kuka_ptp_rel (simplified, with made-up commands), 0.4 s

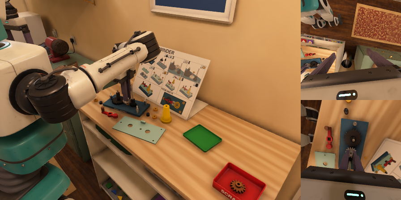R joints 99 18 -115 77 -76 71 -33, 528 -97 901, 0 0 -100, 100 -4 0, 16. L joints -12 118 30 110 121 -94 32, 363 369 1133, 0 0 -100, 0 100 0, 128. Torso joints 387. Base. Camera -193 -625 1454, 74 40 -54, 46 -89 -3

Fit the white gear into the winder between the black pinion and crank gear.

R: PTP_REL {A1 -1.06, A2 -0.24, A3 -0.37, A4 -0.42, A5 -0.64, A6 -0.88, A7 0.00}
R: GRIP(0.0)
